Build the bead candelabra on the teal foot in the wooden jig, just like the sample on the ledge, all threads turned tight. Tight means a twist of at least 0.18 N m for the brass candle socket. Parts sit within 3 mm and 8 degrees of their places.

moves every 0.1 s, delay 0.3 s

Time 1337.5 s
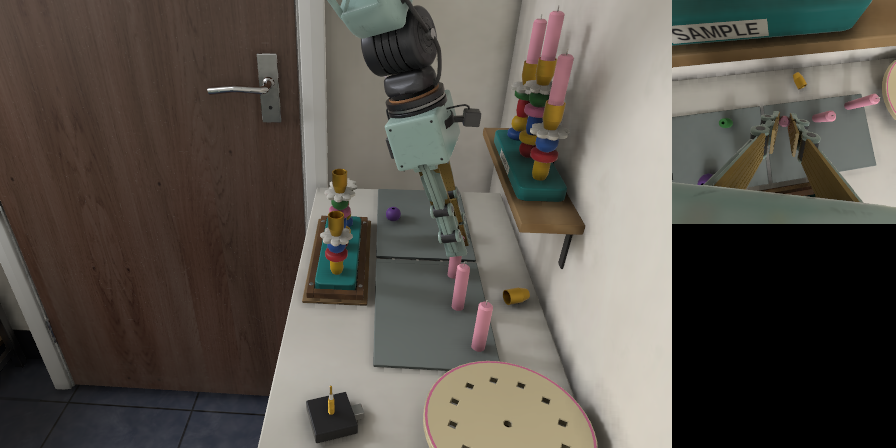C533 R549628436532594488466500406018e453464401

hold
hold
hold
hold
hold
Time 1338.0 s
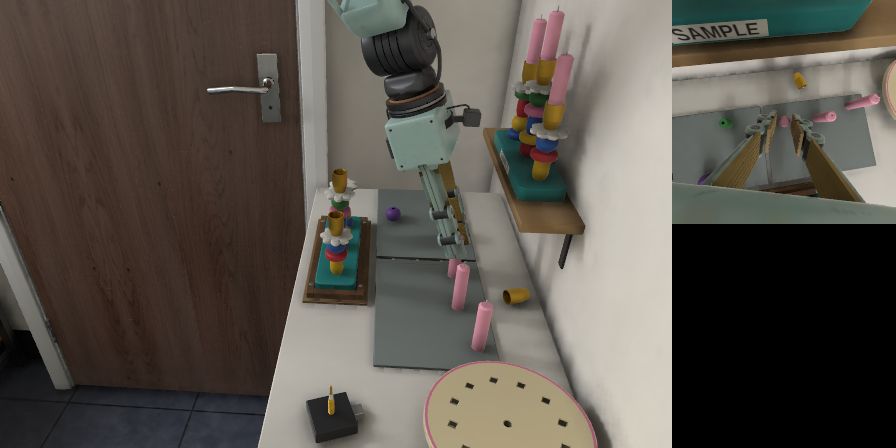C533 R549628436532594488466500406030e453464401

hold
R500483500
R500467500500500500506
R499466500
R500480500
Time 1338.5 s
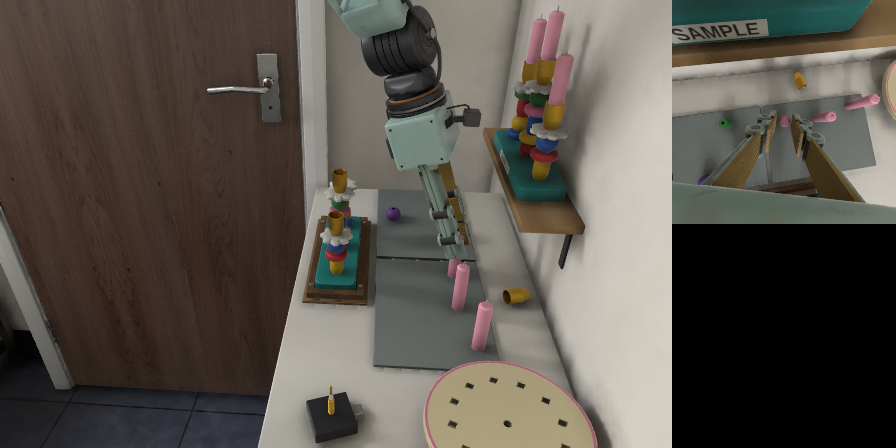C533 R549628436532594488466500406030e452463401

R500493500500500501500
hold
hold
hold
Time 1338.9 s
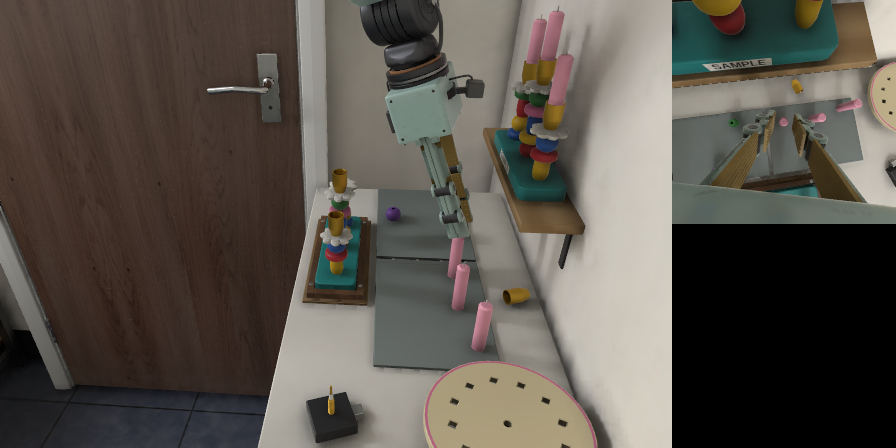C533 R549616436532594489467500406036e449456399

hold
hold
R501515500
R501530500
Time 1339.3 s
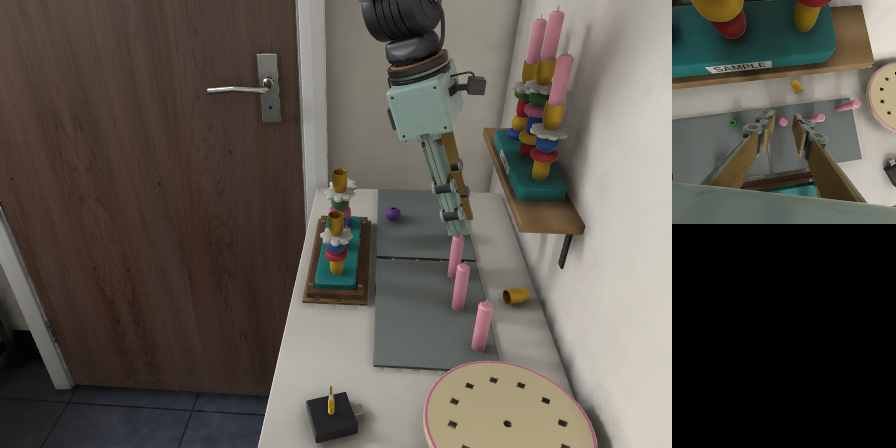C533 R549616436532594489467500406036e449456399

R501533500
R500522499
R499509500
R500505500
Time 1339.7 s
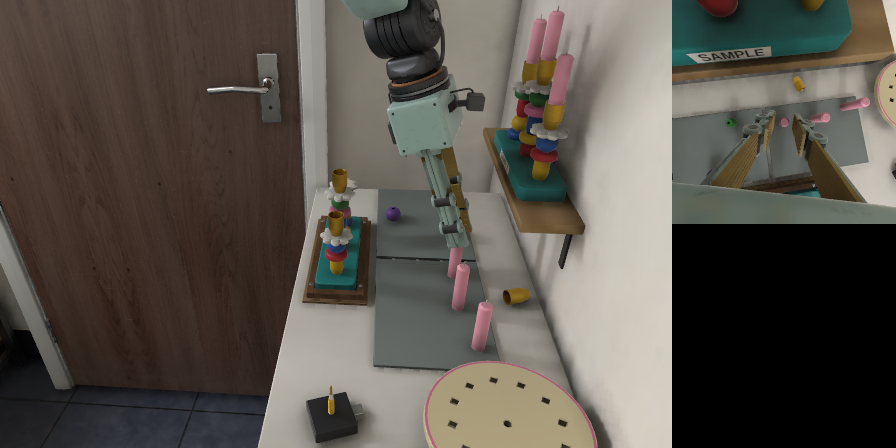C533 R550626436532594488466500406036e452462401

hold
R500500500500500500478
hold
hold
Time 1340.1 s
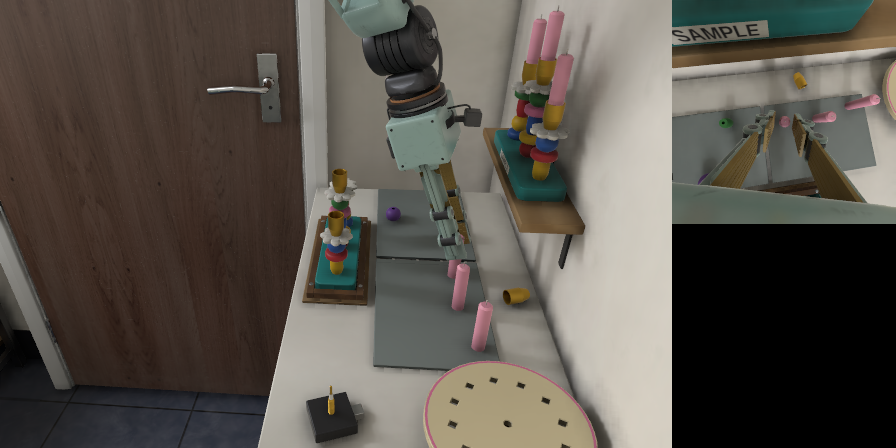C533 R550628436532594489467500406036e453464401

hold
hold
hold
R500500500500500500493
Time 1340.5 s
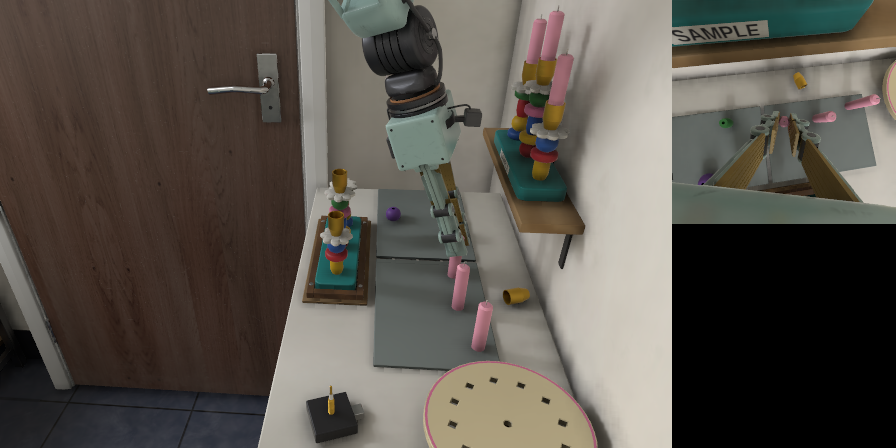C533 R550628436532594489467500406018e453464401

R500500500500500500504
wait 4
R500491500
R500484500
R499490500
R500504500
R501511500
R500510500
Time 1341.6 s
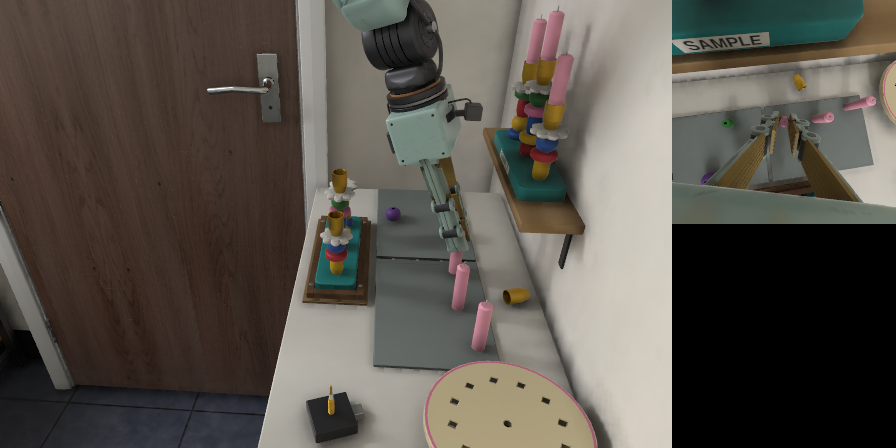C533 R549624436532594489467500406018e451461400

hold
R500503500
hold
hold
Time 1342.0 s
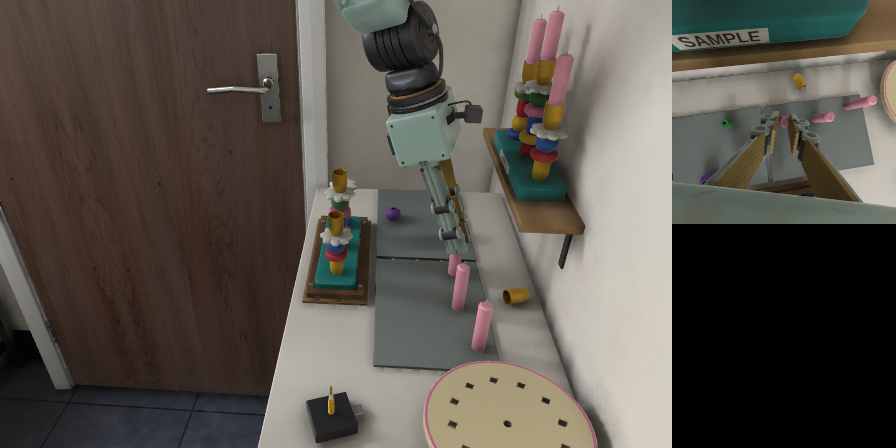C533 R550628436532594488467500406018e453464401

R500500500500500500511
hold
hold
hold
hold
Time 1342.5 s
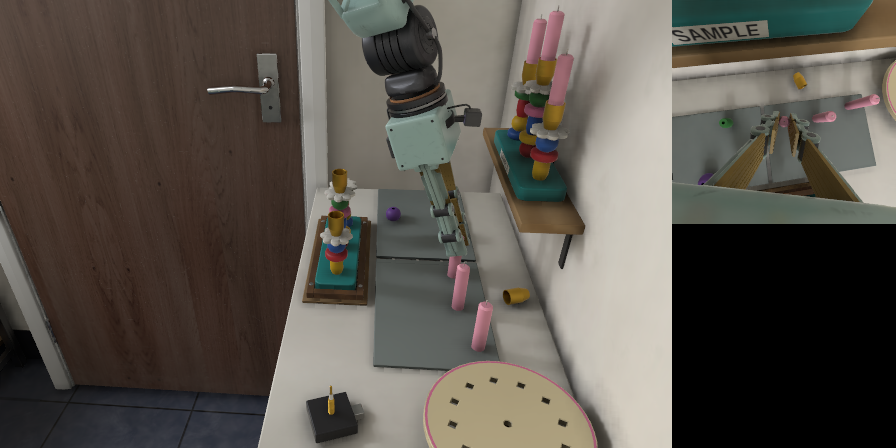C533 R550628436532594489467500406019e453464401

hold
hold
hold
hold
